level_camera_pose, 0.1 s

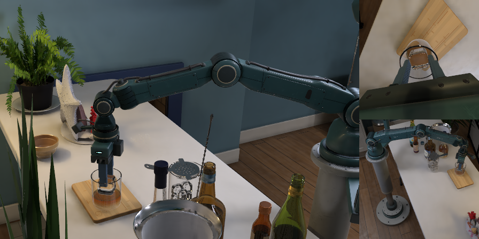R -170 677 1076, 0 100 0, 15 0 99, 43. Camera 776, 2 42 91, 100 -5 0
R458669519500600500515500599043

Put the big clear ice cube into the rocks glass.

R458671519500600500515500599038
